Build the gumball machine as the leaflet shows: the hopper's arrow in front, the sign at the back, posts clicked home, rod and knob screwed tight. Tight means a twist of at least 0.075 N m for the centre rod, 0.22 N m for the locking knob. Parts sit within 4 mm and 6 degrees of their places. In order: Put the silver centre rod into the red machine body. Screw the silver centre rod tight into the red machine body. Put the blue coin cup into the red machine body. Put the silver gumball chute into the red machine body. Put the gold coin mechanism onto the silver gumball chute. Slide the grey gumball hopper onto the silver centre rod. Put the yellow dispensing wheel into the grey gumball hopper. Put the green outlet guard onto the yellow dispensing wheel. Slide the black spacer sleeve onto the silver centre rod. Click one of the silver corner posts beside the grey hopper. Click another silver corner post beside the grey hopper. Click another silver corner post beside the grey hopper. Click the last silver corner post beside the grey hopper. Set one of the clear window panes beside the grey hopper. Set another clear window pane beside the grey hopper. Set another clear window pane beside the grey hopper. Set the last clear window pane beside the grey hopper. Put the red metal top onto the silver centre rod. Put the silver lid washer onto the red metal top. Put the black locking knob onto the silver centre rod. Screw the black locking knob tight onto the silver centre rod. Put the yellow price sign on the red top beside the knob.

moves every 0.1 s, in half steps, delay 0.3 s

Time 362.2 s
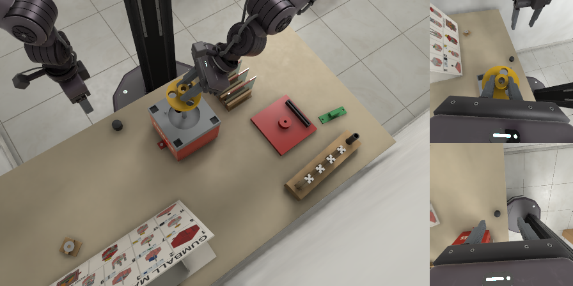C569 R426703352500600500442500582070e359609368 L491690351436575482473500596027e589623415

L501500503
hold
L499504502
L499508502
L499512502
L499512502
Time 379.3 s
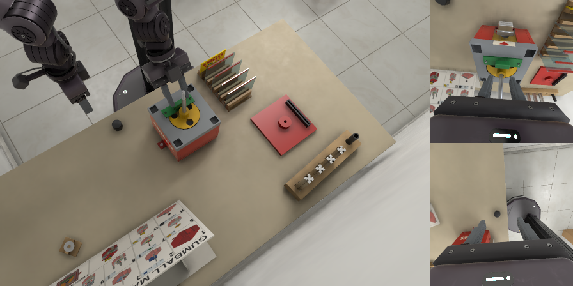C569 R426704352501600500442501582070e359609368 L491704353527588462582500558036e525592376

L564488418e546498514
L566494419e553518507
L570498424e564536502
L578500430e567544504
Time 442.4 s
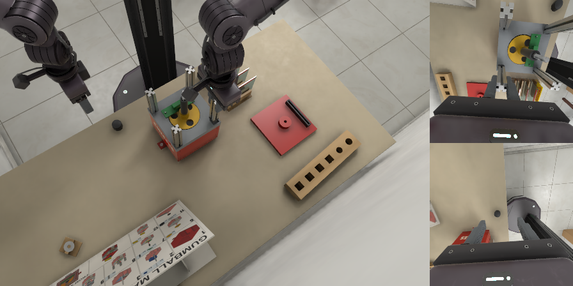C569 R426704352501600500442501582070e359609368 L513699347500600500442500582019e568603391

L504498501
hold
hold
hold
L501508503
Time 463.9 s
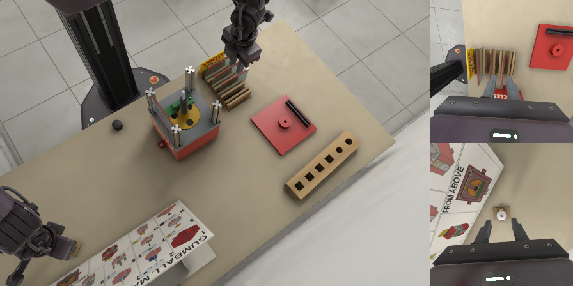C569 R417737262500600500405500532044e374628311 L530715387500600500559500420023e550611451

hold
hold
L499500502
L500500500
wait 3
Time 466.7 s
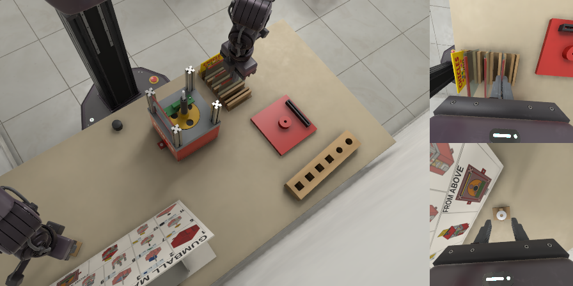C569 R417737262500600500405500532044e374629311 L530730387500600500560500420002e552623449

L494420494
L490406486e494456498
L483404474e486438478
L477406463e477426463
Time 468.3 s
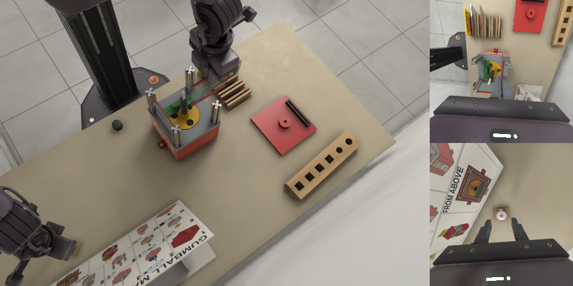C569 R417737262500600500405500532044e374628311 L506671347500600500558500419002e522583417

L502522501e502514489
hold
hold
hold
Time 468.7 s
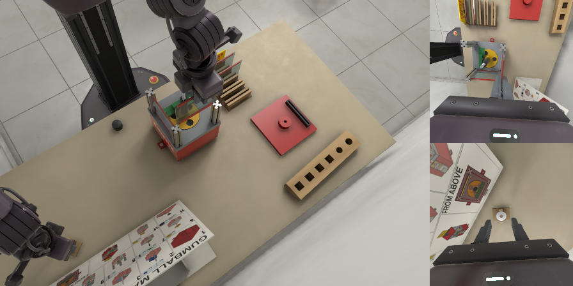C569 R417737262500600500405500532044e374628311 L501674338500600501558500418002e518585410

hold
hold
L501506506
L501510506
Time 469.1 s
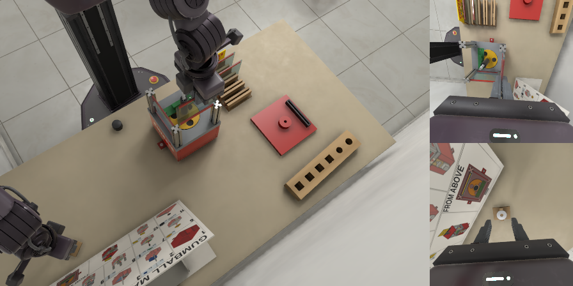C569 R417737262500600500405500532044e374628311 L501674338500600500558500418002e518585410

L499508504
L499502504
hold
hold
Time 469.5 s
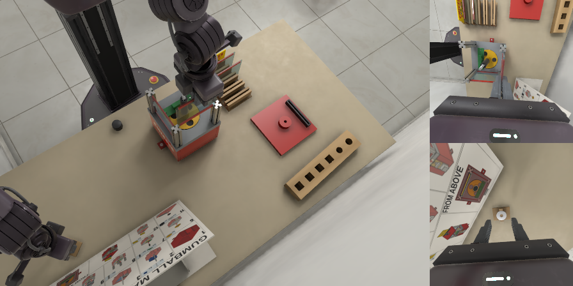C569 R417737262500600500405500532044e374628311 L501675338500600500558500418002e519586410

hold
hold
L501498506
hold
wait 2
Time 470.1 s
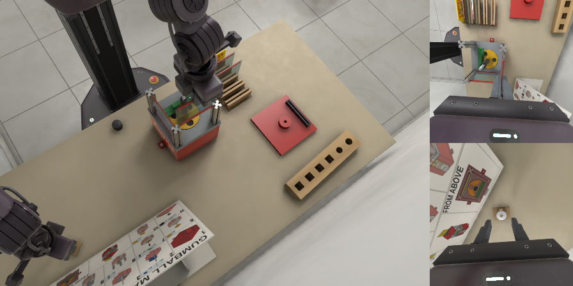C569 R417737262500600500405500532044e374628311 L501675338500600500558500418002e519586410

hold
L501502503
L501506503
L499510504
L499508504
hold
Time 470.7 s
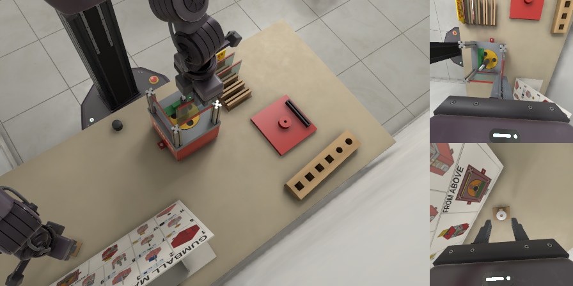C569 R417737262500600500405500532044e374628311 L501676338500600500558500418002e519586410

hold
hold
L501516503
L502538504
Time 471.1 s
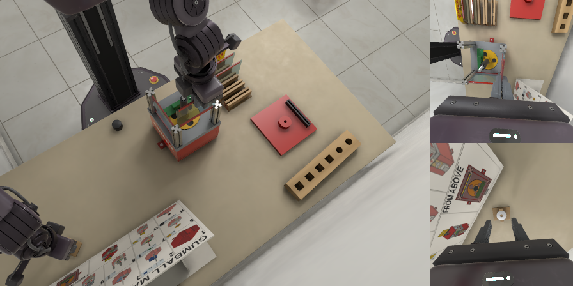C569 R417737262500600500405500532044e374628311 L501677338500600500558500418002e519587410

L499558504
L501568503
L501572503
L499566504
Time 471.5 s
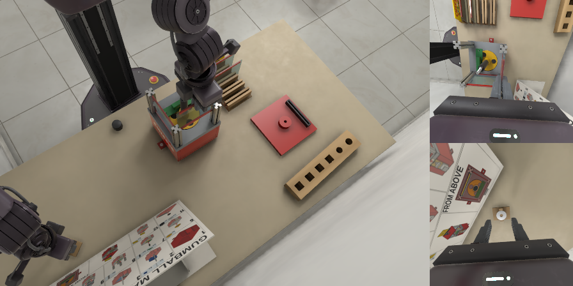C569 R417737262500600500405500532044e374628311 L501685338500600500558500418002e521591408

L499550504
L499530504
L499512504
hold
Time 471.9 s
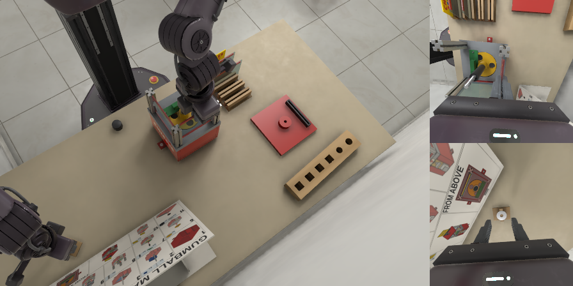C569 R417737262500600500405500532044e374628311 L501700338500600500558500418002e522598404

hold
L501500503500500500511
hold
hold
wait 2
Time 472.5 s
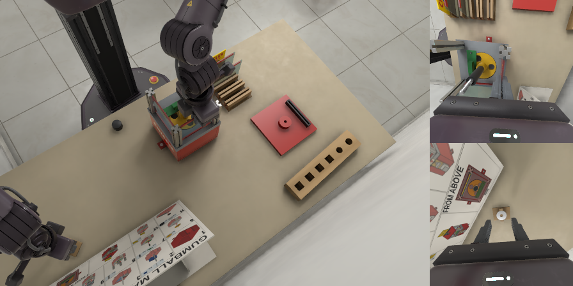C569 R417737262500600500405500532044e374628311 L501701338500600500558500418002e523599404

hold
hold
hold
L499482504
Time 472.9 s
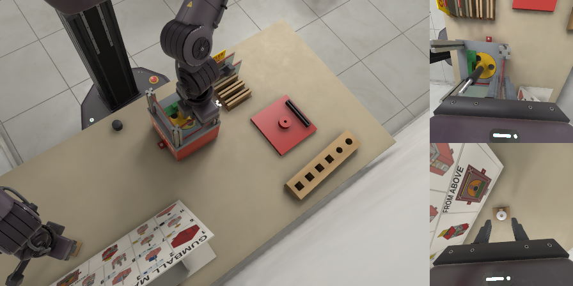C569 R417737262500600500405500532044e374628311 L501702338500600500558500418013e523599404

L501466506499500502510
L506454513
L510450528500500500500
L522470560
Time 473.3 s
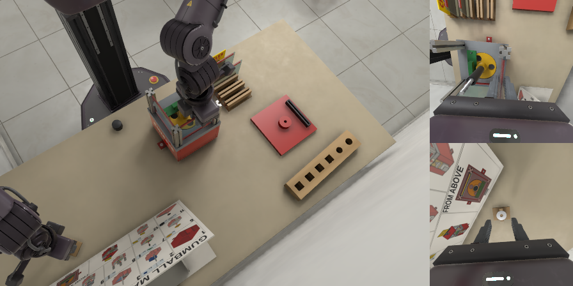C569 R417737262500600500405500532044e374628311 L501699338500600500558500418013e523598405

L537500589
L543520601500498500500
L543530601e545504569
L540534599e542506571
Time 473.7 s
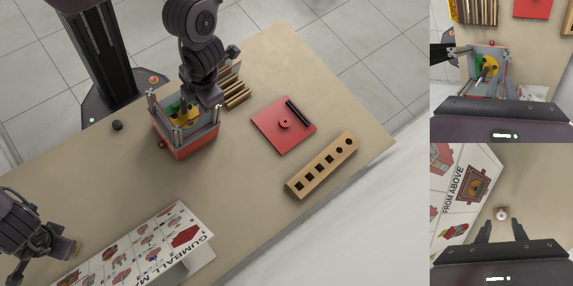C569 R417737262500600500405500532044e374628311 L505692347500600500558500418023e530593416

L538536598500498500500e540518570
L537538597e547544574
L538540595e550564584
L540544592502498501500e538556583
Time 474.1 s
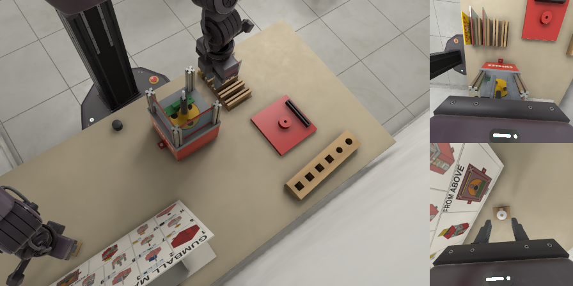C569 R417737262500600500405500532044e374628311 L514699369500600499559499419023e541595434

L537546585e525548574
L521544555e518546545
L508538524e509534511
L502522508
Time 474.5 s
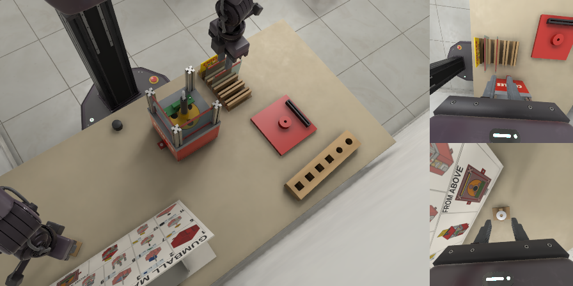C569 R417737262500600500405500532044e374628311 L523708389499600500560500420023e549607453

hold
hold
hold
hold
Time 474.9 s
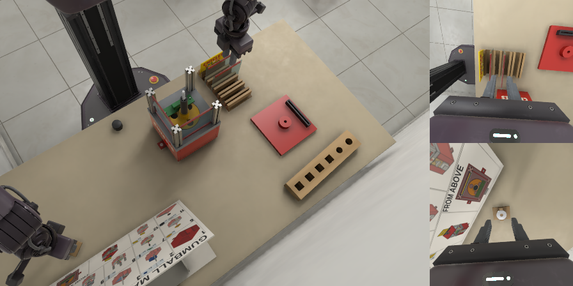C569 R417737262500600500405500532044e374629311 L525715395499600500560500420023e550612456

hold
L500500500
L498500499
hold
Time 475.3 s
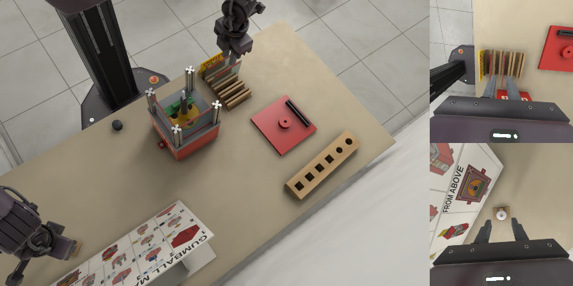C569 R417737262500600500405500532044e374629311 L525715395500600500560500420023e550612456

hold
hold
L501516503e503516492
L499534502e507536490
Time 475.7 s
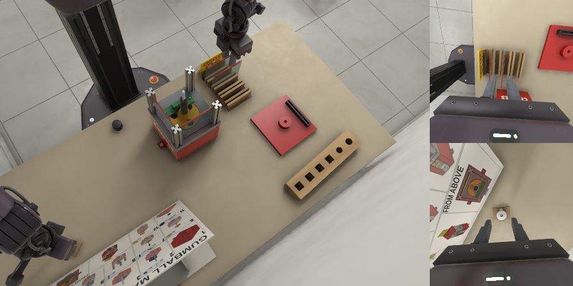C569 R417737262500600500405500532044e374629311 L524715394500600500560500420023e550612455

L499550502e508544488
L502558501e506548487
L501550503e503542488
L499532502e503520492
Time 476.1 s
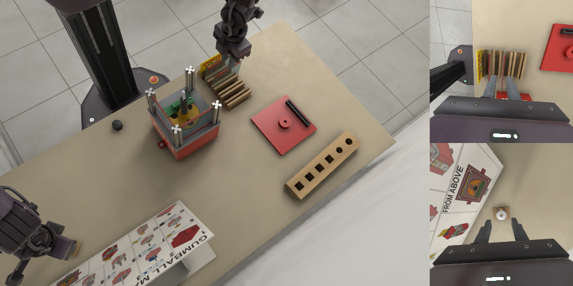C569 R417737262500600500405500532044e374629311 L524722394499600500560501420023e551618454

L499514502
hold
hold
L501498503498500499477
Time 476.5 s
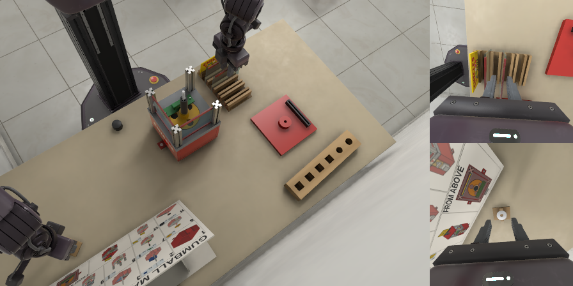C569 R417737262500600500405500532044e374628311 L524730394500600500560500420023e552623452

hold
L499500502500500500500
hold
hold
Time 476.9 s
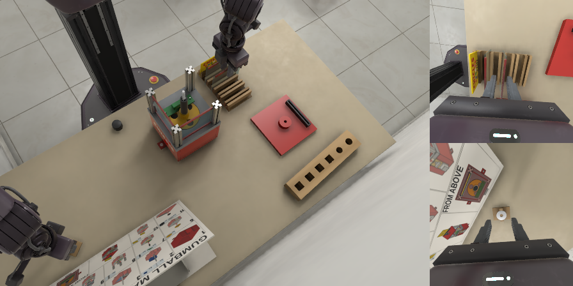C569 R417737262500600500405500532044e374628311 L524730394500600500560500420022e552623452

L501498503
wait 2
L499486502
L499470502
L501456503
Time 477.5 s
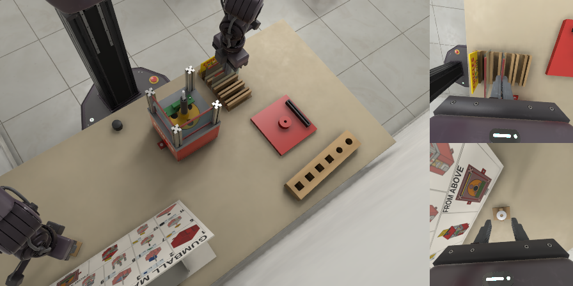C569 R417737262500600500405500532044e374628311 L524730394500600500560500420002e552623452

L499444504
L501426503
L499410502
L501402503e489448517
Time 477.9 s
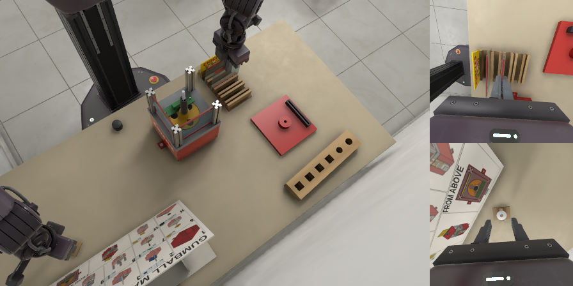C569 R417737262500600500405500532044e374628311 L525723394500600500560500420002e552620455

L499400502500502500500e484436513
L494398498e478426507
L487400494e472420498
L474406485e467420485
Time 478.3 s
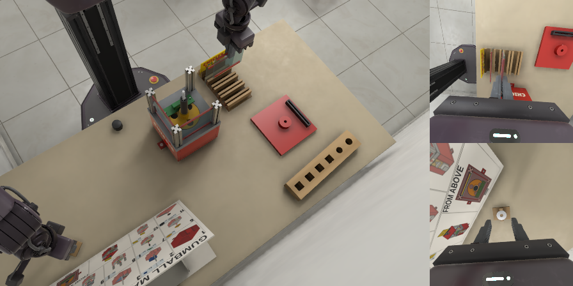C569 R417737262500600500405500532044e374629311 L525703394500600499560499420002e549609460

L462414474502502501500e466428472
L448430463e465440455
L435446454e460440442
L425464447e460450430
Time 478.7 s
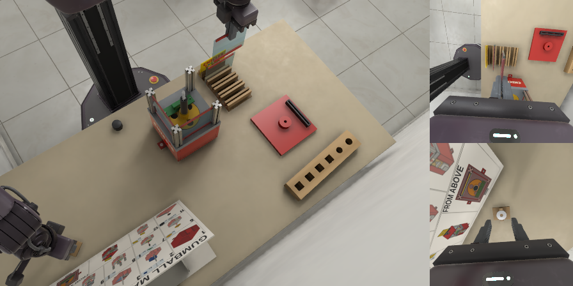C569 R417737262500600500405500532044e374628311 L520681391500600500559500419002e543592459

L420480444e466468422
L420492444e466482417
L422496443497502501500
L423500446
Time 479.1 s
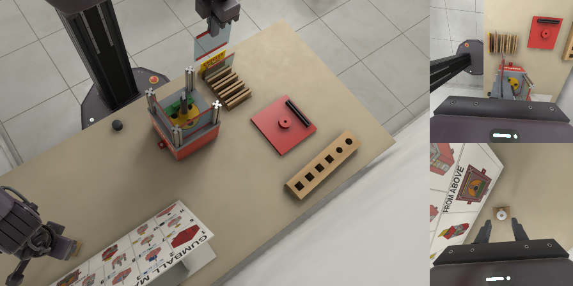C569 R417737262500600500405500532044e374629311 L505671380500600501558500419002e534581444

L428506452
L453516469
L480522487
L496514499
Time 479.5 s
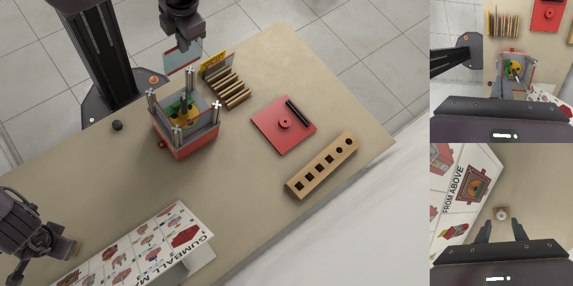C569 R417737262500600500405500532044e374628311 L488670367500600500558500418002e526579427

L499504504500500500500
hold
hold
L501504503
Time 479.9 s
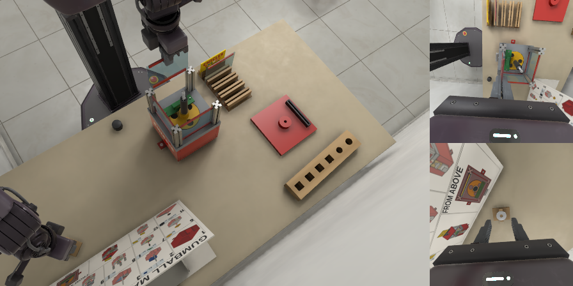C569 R417737262500600500405500532044e374628311 L483674363500600500558500418002e525581423

L501510503
L501508503
hold
hold
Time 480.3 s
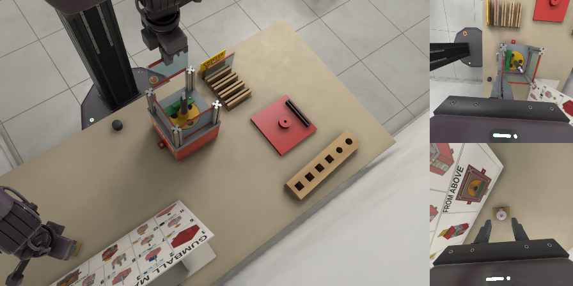C569 R417737262500600500405500532044e374628311 L483675363500600500558500418002e525581422

hold
L499498504
L499500504
L499506504
L501510503
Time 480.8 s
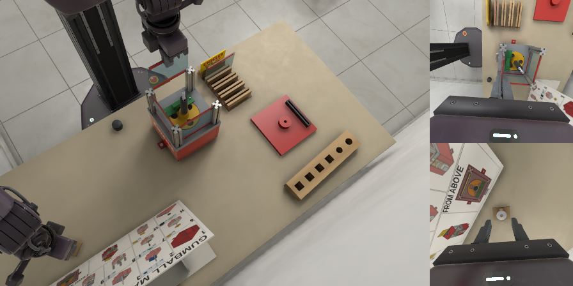C569 R417737262500600500405500532044e374628311 L483676363500600500558500418002e525581422

L501508503
hold
hold
hold
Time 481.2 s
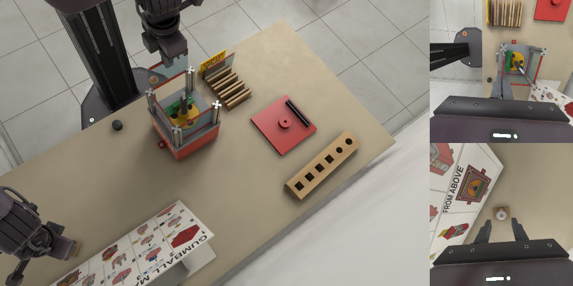C569 R417737262500600500405500532044e374628311 L483677363500600500558500418002e525582421

hold
L501516503
L501538503
L501558503
L501568503
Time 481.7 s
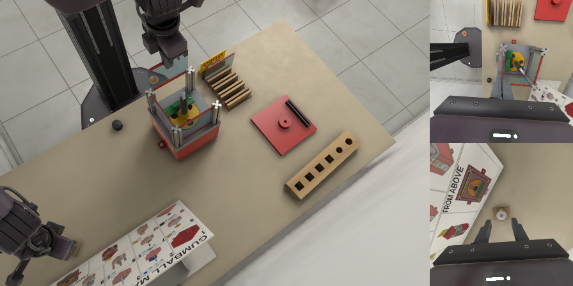C569 R417737262500600500405500532044e374628311 L483679363500600500558500418002e525583421

L499570504e501532469
L499566504e500530471
L499550504e500526478
L501530503
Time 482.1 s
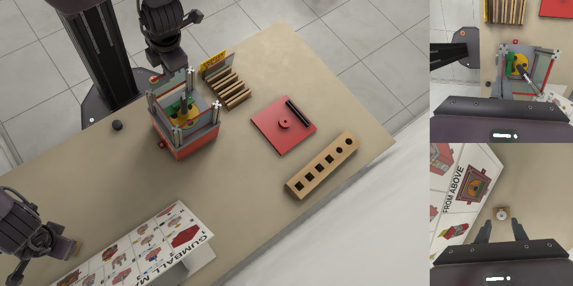C569 R417737262500600500405500532044e374628311 L483693363500600500558500418002e526590415

L501514503
hold
hold
hold
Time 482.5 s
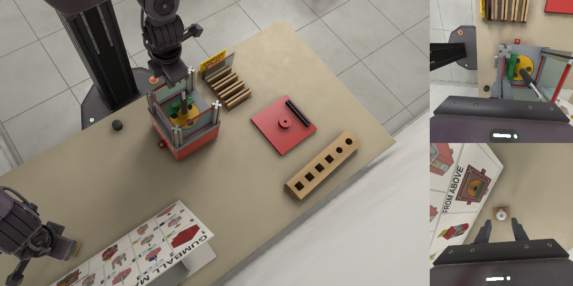C569 R417737262500600500405500532044e374629311 L483701363500600500558500418002e526593412

L499498504500500500511
hold
hold
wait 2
L501500503
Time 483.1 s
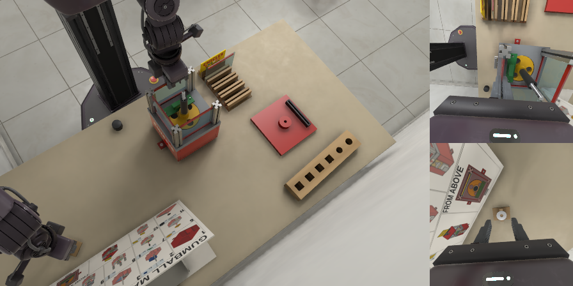C569 R417737262500600500405500532044e374629311 L483701363500600500558500418008e526593412

hold
hold
L501498503
hold
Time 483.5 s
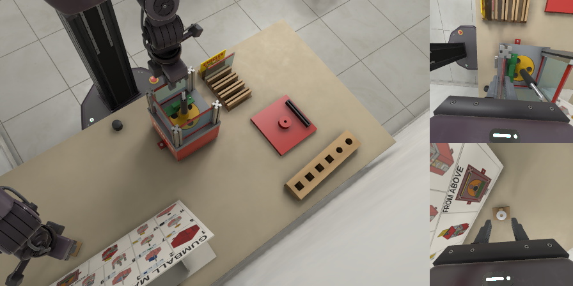C569 R417737262500600500405500532044e374629311 L483702363500600500558500418013e526594412

hold
L501484503
L502468504500500500510
L506454509
L516448520
L539458545
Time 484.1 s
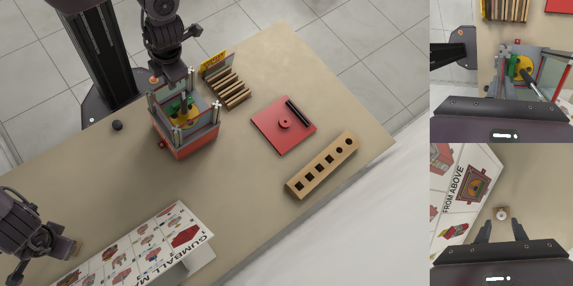C569 R417737262500600500405500532044e374629311 L483699363500600500558500418013e527592413

L563476568500498500500
L575494579e545496588
L575508582e541504590
L574518580e538516588
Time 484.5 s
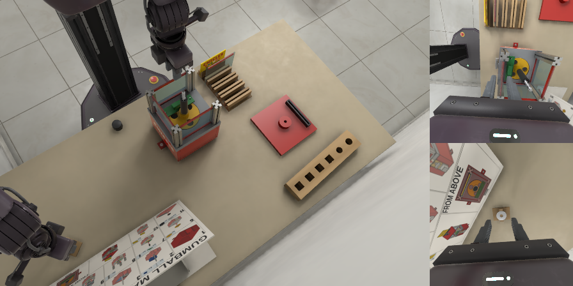C569 R417737262500600500405500532044e374629311 L489690370500600500558500418023e533588427

L572526577500498500500e541538587
L567538573e544560582
L561554567501498498500e542578571
L548572554e531574547
